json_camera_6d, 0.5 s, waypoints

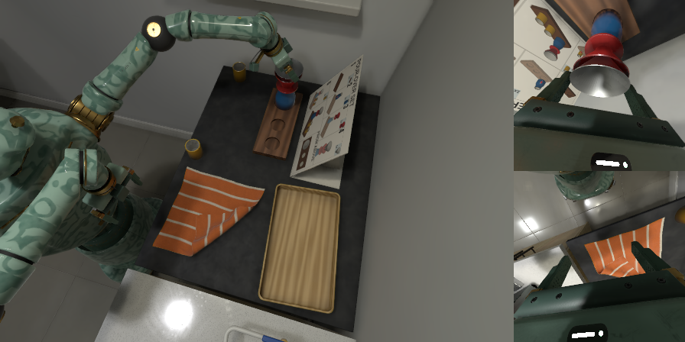R -363 82 767, 2 43 90, 38 -84 39, 110. L 111 -359 964, 48 20 86, -38 -83 41, 97. Base. Camera 925, -2 -43 -90
{"right": {"position": [-0.363, 0.082, 0.767], "rotation": [-0.923, -0.339, 0.180, 0.383, -0.836, 0.392], "gripper": 0.110}, "left": {"position": [0.111, -0.359, 0.964], "rotation": [-0.793, 0.519, 0.319, -0.381, -0.831, 0.406], "gripper": 0.097}, "base": [0.000, 0.000, 0.000]}

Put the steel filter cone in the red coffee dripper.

{"right": {"position": [-0.364, 0.082, 0.767], "rotation": [-0.923, -0.339, 0.181, 0.383, -0.836, 0.392], "gripper": 0.110}, "left": {"position": [0.111, -0.357, 0.969], "rotation": [-0.792, 0.520, 0.319, -0.381, -0.830, 0.407], "gripper": 0.093}, "base": [0.000, 0.000, 0.000]}
